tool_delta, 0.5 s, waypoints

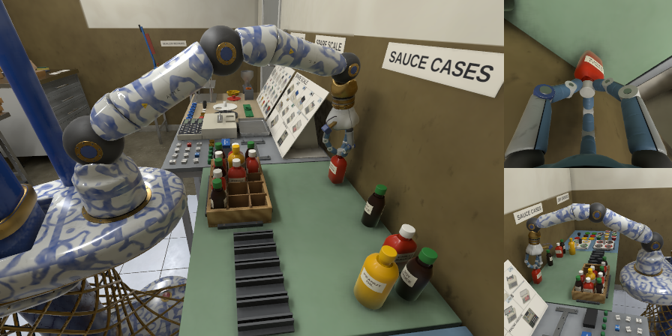R 287 340 659, 18 98 5, -26 -1 97, 19, tips 0 -18 147, 14 9 146, -15 9 146. Base. Camera 465, 0 53 85, 100 0 0

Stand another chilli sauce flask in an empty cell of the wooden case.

R590485445500501500485t500513494i485491491m515490491 B500500500
